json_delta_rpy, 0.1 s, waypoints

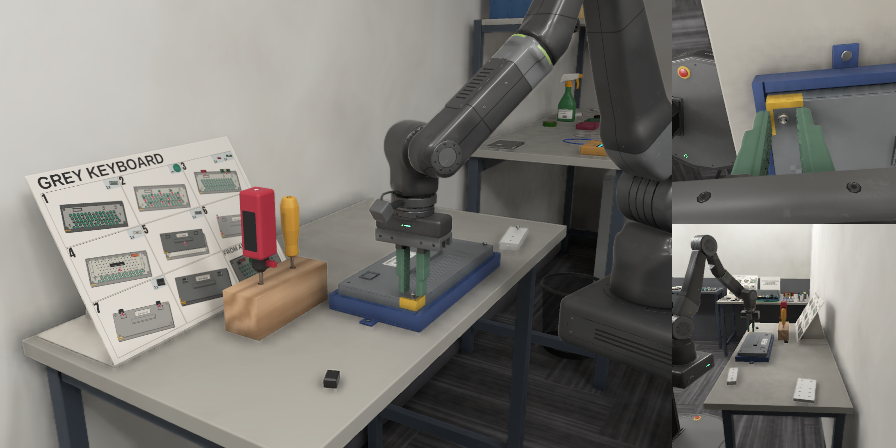R 270 396 66, 0 0 -100, 96 27 0, 20. Base. Camera -374 1085 448, 74 -61 -28, -64 -77 -2

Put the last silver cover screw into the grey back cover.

{"arm": {"position": {"x": 19.2, "y": -65.1, "z": 9.1}, "rotation": {"roll": -0.1, "pitch": -0.1, "yaw": 0.1}}, "base": {"forward": 0.1, "left": 0.5, "turn_left": 0.0}}
